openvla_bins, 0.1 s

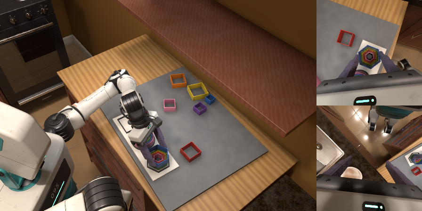R -90 330 692, 1 66 75, 21 -74 64, 128. L -1 183 1090, 32 75 58, -47 66 -59, 76. Base. Camera 1911, 0 -66 -75

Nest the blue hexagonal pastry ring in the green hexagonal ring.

128 128 128 128 128 128 255 128 132 133 128 128 128 146 128 128 128
